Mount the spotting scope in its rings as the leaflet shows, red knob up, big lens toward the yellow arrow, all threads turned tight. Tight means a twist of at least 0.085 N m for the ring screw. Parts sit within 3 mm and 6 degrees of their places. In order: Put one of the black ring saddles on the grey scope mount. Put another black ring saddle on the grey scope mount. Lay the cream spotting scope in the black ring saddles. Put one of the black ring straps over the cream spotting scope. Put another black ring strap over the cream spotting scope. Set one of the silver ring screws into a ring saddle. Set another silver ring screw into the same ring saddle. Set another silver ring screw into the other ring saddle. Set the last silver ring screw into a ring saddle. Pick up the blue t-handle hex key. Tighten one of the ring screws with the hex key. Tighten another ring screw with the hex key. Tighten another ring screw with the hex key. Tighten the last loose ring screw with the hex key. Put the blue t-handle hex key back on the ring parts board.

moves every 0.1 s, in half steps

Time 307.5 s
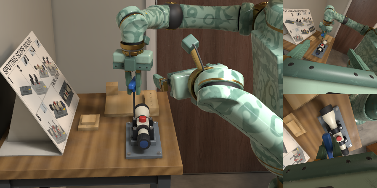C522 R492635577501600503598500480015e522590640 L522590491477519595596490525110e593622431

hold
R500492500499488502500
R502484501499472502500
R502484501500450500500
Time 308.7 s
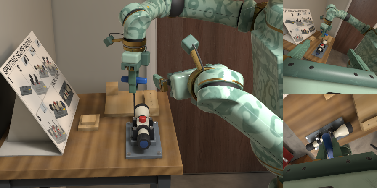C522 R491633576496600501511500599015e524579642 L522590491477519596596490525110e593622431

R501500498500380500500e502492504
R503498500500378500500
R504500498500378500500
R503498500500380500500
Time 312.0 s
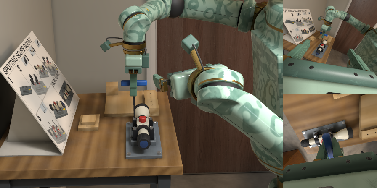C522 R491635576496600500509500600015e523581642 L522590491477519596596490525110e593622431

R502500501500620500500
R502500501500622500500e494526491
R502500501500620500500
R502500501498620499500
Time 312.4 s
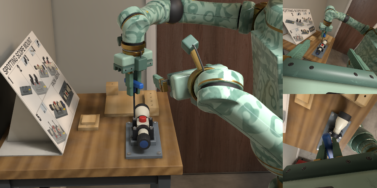C522 R491635576498600503583500555015e523585640 L522590491477519595596490525110e593622431

R502500501499618502500
R503500500499610502500
R503500500499594502500
R500500500500558500500
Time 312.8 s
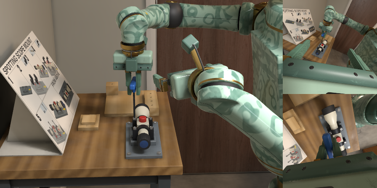C522 R492635577501600504599500484015e522589640 L522590491477519595596490525110e593622431

R500500500
R500500500499504502500
R500500500499500502500
R500500500499498502500
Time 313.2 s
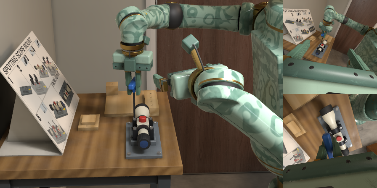C522 R492635577501600503598499480015e522590640 L522590491477519595596490525110e593622431

R500492500500488500500
R503486500500474503500
R503486500500450503500
R500492500500426500500
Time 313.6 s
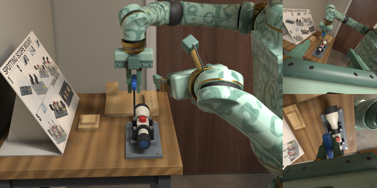C522 R492633576499600504600501508015e522587640 L522590491477519596596490525110e593622431

R497496500501404498500
R497498500500388500500
R498498499500380500500
R501498498500380500500
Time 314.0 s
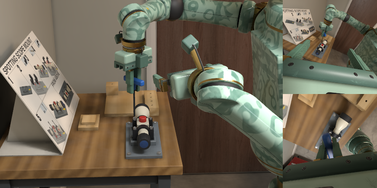C522 R491633576497600502562500578015e523582641 L522590491477519596596490525110e593622431

R501498498500380500500
R501500498500380500500
R500498497500380500500e502492504
R502498497500380500500
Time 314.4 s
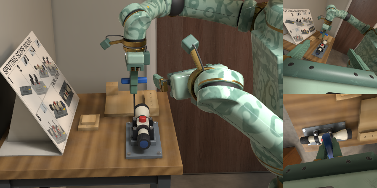C522 R491633576496600499478500598015e524579642 L522590491477519596596490525110e593622431

R501500498500378500500
R501500498500380500500
R503498500500380500500
R504498498500380500500
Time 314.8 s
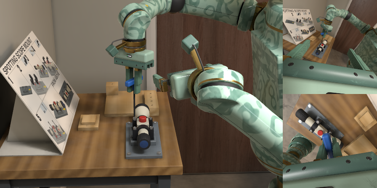C522 R492633575497600497410499544015e524576642 L522590491477519596596490525110e593622431

R503498500500378500500
R504500501500380500500
R504498501500378500500
R504498501501382498500
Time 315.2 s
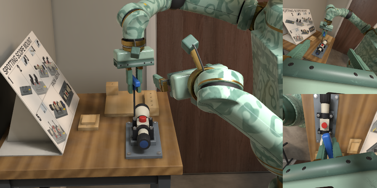C522 R492633575501600496409499458015e525573642 L522590491477519595596490525110e593622431

R502498501501394498500
R502500501500414500500
R502500501500450500500
R502498501502482501500
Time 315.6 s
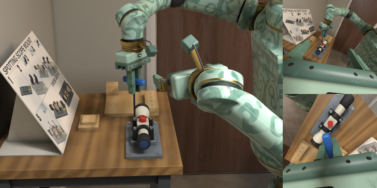C522 R492633575502600497441499419015e525571641 L522590491477519595596490525110e593622431

R502498501502496501500
hold
hold
R499502502498500499500
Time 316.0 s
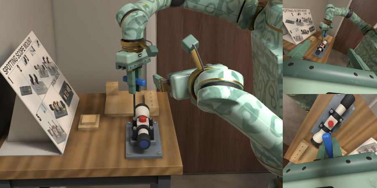C522 R492633575502600498442499418015e525571640 L522590491477519595596490525110e593622431

R499506502
R502508501498502499500
R502508501500510500500
R500504500500542500500
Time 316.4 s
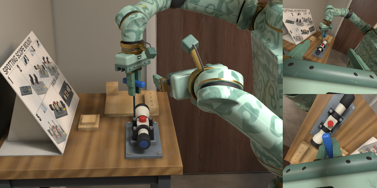C522 R492635576502600497437499422015e525572641 L522590491477519595596490525110e593622431

R501502498500576500500
R498502499500602500500
R498502499500614500500
R497502500500620500500
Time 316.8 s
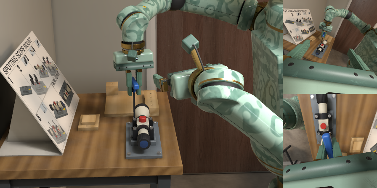C522 R492635575500600496401500487015e525574642 L522590491477519595596490525110e593622431

R499502502500620500500e496522505
R499502502499622502500
R499502502499622502500
R499502502500620500500
